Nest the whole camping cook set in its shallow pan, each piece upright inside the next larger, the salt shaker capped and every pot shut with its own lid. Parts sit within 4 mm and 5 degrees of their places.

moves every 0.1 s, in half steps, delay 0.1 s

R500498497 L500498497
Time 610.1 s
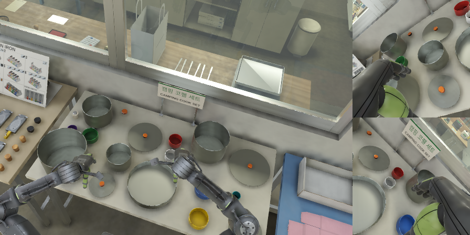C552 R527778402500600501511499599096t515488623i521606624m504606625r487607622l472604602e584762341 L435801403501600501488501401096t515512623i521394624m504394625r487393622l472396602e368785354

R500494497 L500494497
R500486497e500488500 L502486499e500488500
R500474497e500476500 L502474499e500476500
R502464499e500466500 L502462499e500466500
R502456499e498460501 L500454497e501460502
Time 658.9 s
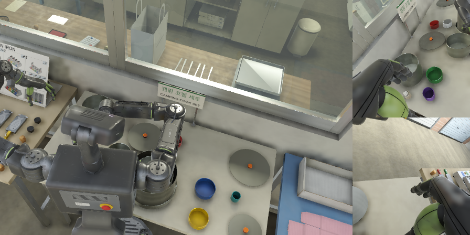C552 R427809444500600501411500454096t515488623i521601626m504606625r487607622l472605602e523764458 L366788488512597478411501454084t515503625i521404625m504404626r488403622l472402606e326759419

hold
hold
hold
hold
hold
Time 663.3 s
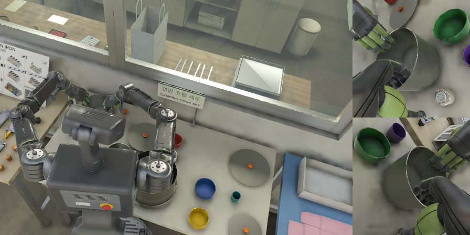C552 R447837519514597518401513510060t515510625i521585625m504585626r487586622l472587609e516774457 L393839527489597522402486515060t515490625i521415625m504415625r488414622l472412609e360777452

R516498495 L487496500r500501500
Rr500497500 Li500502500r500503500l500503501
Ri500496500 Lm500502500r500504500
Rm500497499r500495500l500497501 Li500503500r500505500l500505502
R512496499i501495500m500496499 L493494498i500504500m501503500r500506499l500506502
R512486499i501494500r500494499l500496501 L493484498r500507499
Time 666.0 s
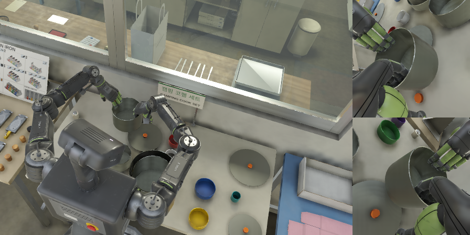C552 R494824492519597513411512544060t515510625i521585625m504584625r487585622l472586609e539767411 L446826519498597524415486550059t515490625i521416625m504416625r488415621l473413609e386772462

Lr500508500 B478503441
B482502451
Ll498506501 B487502463
Rl499498500 B492501478
Lm500501500 B497500492
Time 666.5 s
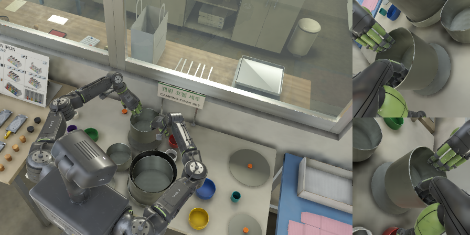C552 R511824475521597509420512558060t515510625i521585626m504584625r488585621l472587610e543767387 L469825509502597524424486564060t515490625i521416625m504416625r488415622l472413609e401772463

Ri500491499r500493500
hold
Rm500497500 Li500504500
Lm500501501
Rl500498500
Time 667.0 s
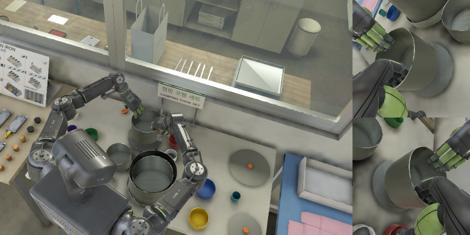C552 R511824475521597509420512558060t515510625i521584625m504584625r488585622l472586609e543767387 L469826510502597524424486564060t515490625i521416625m504416625r487415622l472413609e400772463

hold
hold
R502498496500500500500 L500498497500500500500l498507501
R505498494i500491500 L496498501
R510494487 L489492506r500507499
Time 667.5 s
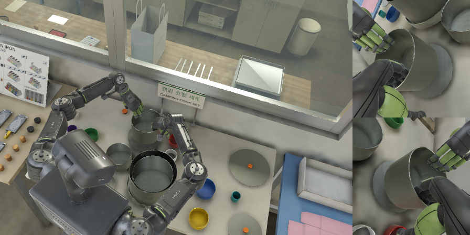C552 R511824475521597510419512558058t515510625i521583625m504583625r488583622l473585609e543767387 L469826509503597523425487565059t515490625i521417625m504416626r487417622l472416609e401772463

R513480485i500493500m499500500r500495499 L486478505m500499500l498505501
R513464485m500499500r500495499l500500501 L488460501r500506499
R514444479m500499500 L489440493m500500499l498506501
R515430471l500499500 L492426483l498505501
R517424457r500494500l499500500e532458473 L495420471
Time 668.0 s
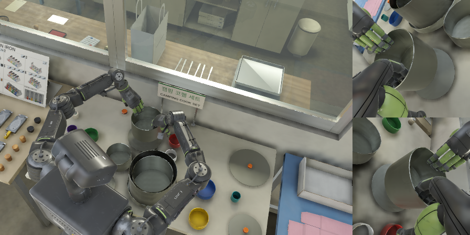C552 R512813472521597510419511558060t515510625i521585625m504585625r487585621l473587610e547762384 L469815507503597523426487565060t515490625i521416625m504416625r487416621l471414609e398768464

R518424445e536456465 L497420460i500504501
R521430436l500499500e540460457 L498426448501494502500r501506500
R522436430m501498500 L499434443e476470501
R521444423 L501440436i500505500l499505501e476476498
R523446419498502501500m501498499 L500444432501496502500e482478499
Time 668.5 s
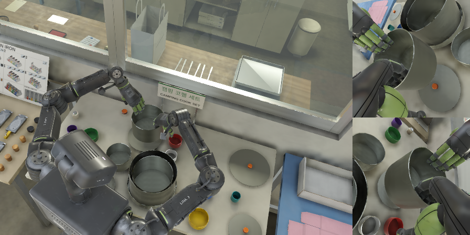C552 R514795457521597511419511558060t515510625i521585625m504585626r487586622l473588609e557751372 L471796491503597524425486565061t515490625i521414626m504415625r487415622l471414609e391761464

R522456414r500493499 L502454428
R524462410r500492499 L502460425500494503500i500507500m500502501r501508499l500506501
R524464410m500497500l499497501 L503464422i500507499
R525470408497500500500i501490499 L502468420501494502500i500508499l501506501
R523478406 L503476419m500503500r500508499
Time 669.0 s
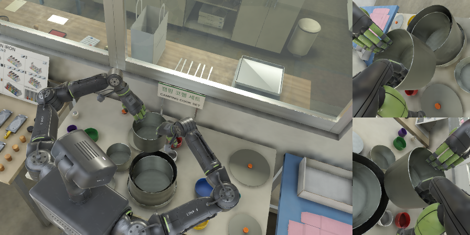C552 R518785435520597511418510557061t515510625i521585625m504585625r487586621l473588609e567748354 L475786469502597524425486565062t515490625i521413625m504414626r488414621l472414609e389758463

R525484405r500491500l499496501 L503482419501496502500i500509499
R524492403 L503490419m500503499
R524500403500504500500i500489500m500496500 L503500419i500510500m500504499r500509499e506490501
R523514406r500490499l499496501 L503514419501494502500
R523528412497502500500l499495501 L501528426502494503500i501511500
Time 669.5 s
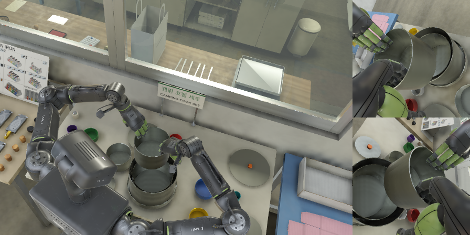C552 R522784412519597512418509557061t515510625i521586625m504585625r487587622l472588609e572750332 L479785446502597525425486564062t515490625i521413625m504414625r487414621l473414609e392756464

R519544430497502500500i500488500r501489499 L498546446r500510500
R516556452i500488499 L495556468i501512500m500505499l500506502
R512552473m499495499l499495501 L491554489l500507502
R510540487i501487499r500489499l499494501e498506478 L487542503i500513500
R508520494e501500484 L486522508m500506499r501511499l500506501
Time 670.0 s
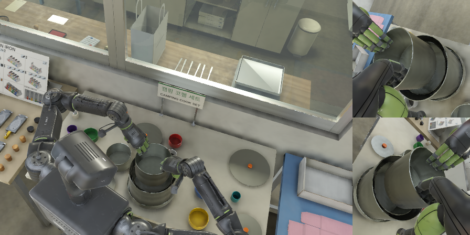C552 R524797402519598512418509556060t515510625i521585625m504585625r488586621l472588609e573755321 L481797436502597525425485564061t515490625i521414625m504414625r487414622l473414610e394761464

R509506493r500489499 Li500513499l500505501
R508500491m500495500r501488499 Li500514499m501506499r501511499
Ri500487499
Li500514499r500511499
R511502494m501495499l500494501 L487504510l500504500
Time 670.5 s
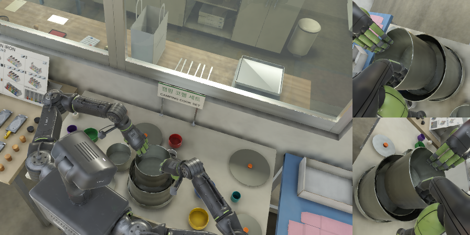C552 R523798402519598512418509556060t515510625i521585625m503585625r488585622l472587609e573755321 L481798436502597525425485564061t515490625i521414625m504415625r488414622l473414610e394762464

R514516495502504499500 L491516512504496502500i500515499m500506500r500512499
R515534493505504496500 L493532513506498501500
R515558493l499494502 L491556512506498501500
R512576493r500488499 L489576509i500515499m500506499
R511586491 L487588510e482538493
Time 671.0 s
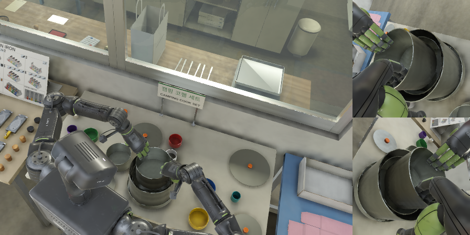C552 R524809402519597514418508556060t515510625i521585625m504584625r488585622l472587610e573760319 L482809436503596527425485564060t515490625i521415625m504415625r487415622l473414609e394767463

R511590491i500487500 L487592510i500515499m500506499l500503501e484536492
R511588491 L486588511i500515499
R511582491 L485582509
R511564491 L486564511i500516499l500502500
R511544491i500487499 L487546510
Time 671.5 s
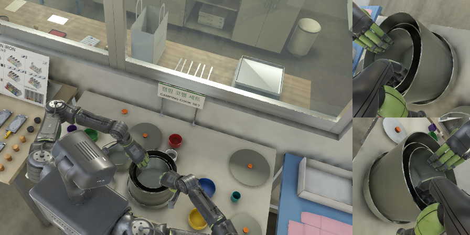C552 R524830402519597514418508556060t515510625i521584626m504584625r487585622l472586610e572768320 L481830436503596527425485564060t515490625i521415625m504416625r487415622l473414609e392777461

R511524491l500495500 L487526510
Rm500496500
hold
hold
R512506493r501490499 L487506513500496503500
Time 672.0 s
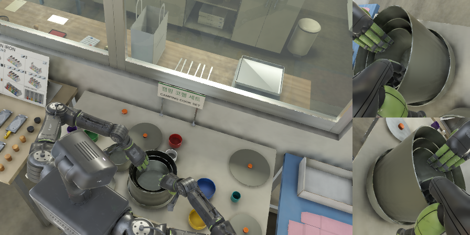C552 R524833402519597514418508556059t515510625i521584626m504584625r487584622l473586609e572769320 L481833436503596527425485564060t515490625i521416625m504416625r487415621l474414609e392779461

R511510494496504498500 L485512514
R511512494 L485514514l499502501
R512512493 L487514513501496504500
Rr500490499
R511504491499504498500i500487498 L486504511m500505500
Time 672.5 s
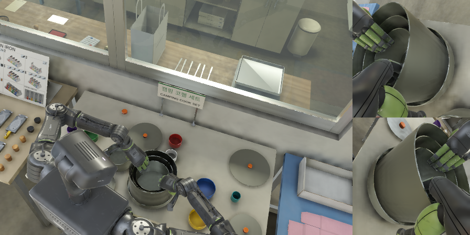C552 R524835403519597513418508556059t515510625i521584626m504584625r488584622l473586609e572770321 L481836436503597525425485564059t515490625i521416625m504416625r487415621l473414609e392780461

Rm499497499
Lm501504500
Rt500494500i501494500m500504500r500497500l501503499 L487504510t500506500i501509500m501498500r501505500l501500499
R511502494t500488499i501501501m500512500r501503500l502507497 L489504509t500512500i501501502m501490500r501499500l503494497
R506502498t500489500i501503502m500513500r501505500l503508497 L492502506i501499502m500488500r501496501
R500500503i500504502m500509500r500505500 L498500501i500498501m500490499r500495501
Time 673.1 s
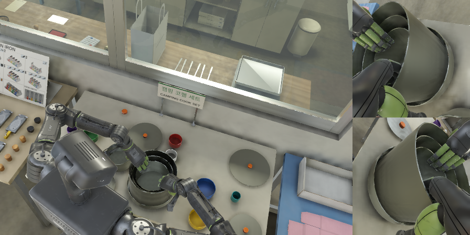C552 R524836402519597513418509557073t515502624i522588625m504592625r488588622l474591607e572770321 L481836437502597526424485563072t515498625i522413627m505410626r488413621l475411608e392780461

R494494505i500503501m500503500r500505500l499505499 L503494498i500498500r500495501l498496500
R493476508499502498500i500505499r499506500l498504500 L505480496i499497500m499499500r499494500l497495499
R495462506496504498500i500505499l497505499 L506464495499498498500i499494499r499495499l498498500
R496452505494504495500i499504499l498500500 L502454496497496500500i499494499l498498500
R498450504494504495500r500501500 L499454498497496500500i500495499l499498500
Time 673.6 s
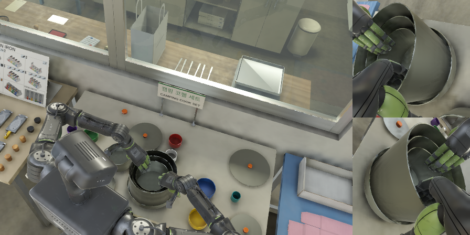C552 R524831404521597510420511559084t515497625i522595626m503597625r487596622l473599605e572768324 L482831436501597525423484562082t515502625i521407627m504403625r488404622l473404606e394777461

R498468501 L498470501r500499500
Rl501498501 L498488501i500499499
R500498500499500498500
hold
R499498498l500501500
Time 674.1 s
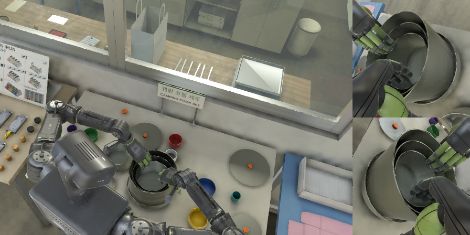C552 R524825404523597507421515560084t515497625i521596626m503597625r487596622l473595607e572766325 L482826436501597525422485561084t515502625i521404625m504404625r488403622l472403606e394776462

Re501492502
Rl499502499
L499488498e502486503
L499470498e501480504
L497452500e504474505
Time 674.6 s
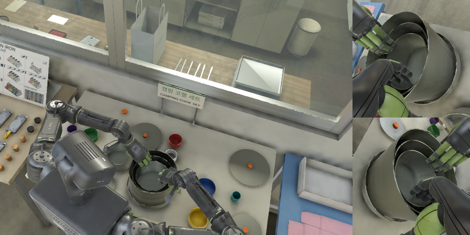C552 R524825404523597507421515560084t515497625i521596626m503597625r487596622l473595607e573765325 L482825436501597524422485561084t515502625i521404625m504404625r488403622l472403606e394775462

L496436498
L497432500
L499446498
L499466498
hold
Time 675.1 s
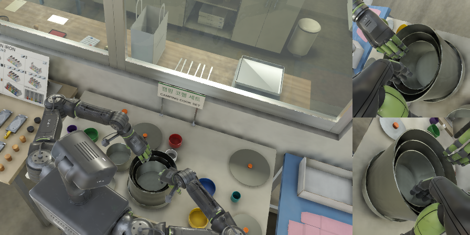C552 R524825404523597507421515560084t515497625i521596626m503597625r487596622l473594607e573765325 L482810436501597525422485561084t515502625i521404625m504404625r488403622l472403606e395767464

L499494498
L499498498
hold
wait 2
L496500501
hold
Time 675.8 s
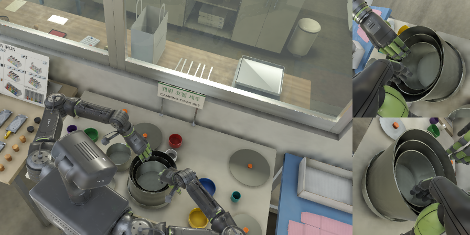C552 R524825404523597507421515560084t515497625i521596626m503597625r487596622l473594607e573765325 L482809436501597524422485561084t515502625i521404625m504404625r488403622l472403606e395767464

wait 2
Lt500501500i500499500
Lt500503500i501497500m501498500r500508500l500501501
Lt500506499i502494500m501495500r500534492l502518504
Lt500507499i502495500m502492500r502553469l506548494
Lt500507499i502494499m502492500r502544451l507556467
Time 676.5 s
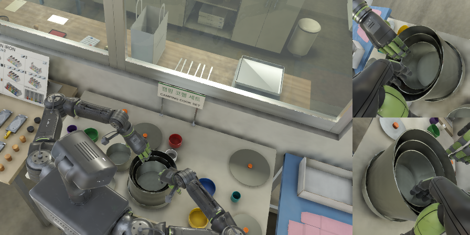C552 R524825404523597507421515560084t515497625i521596626m503597625r487596622l473594607e573765325 L482809437501597524422485561092t515507624i522399625m504400626r487427618l474415610e394767464

Lr502521456l504536452
Lr501504476l501510465
Ll500499486
hold
Lr500500498l501500498
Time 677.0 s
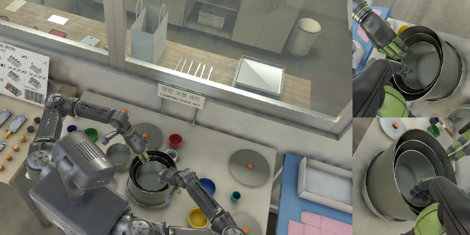C552 R524825404523597507421515560084t515497625i521596626m503597625r487596622l473594607e573765325 L482809437501597524422485561096t515512623i524394624m506394626r490460567l479462562e394767464

hold
Ll501500498
Lt500498501i500501501m500501500l500499498
R500486500 L494496502498496501500t500483502i500516501m500512500l500499498
R504470499501502502500 L486492505500488503500i500515501
R518450501501510504500 L477490513501478507500t500487500i500511500m500511500
R536436500499518508500 L469490516500470510500t500492499i500509499m500511499
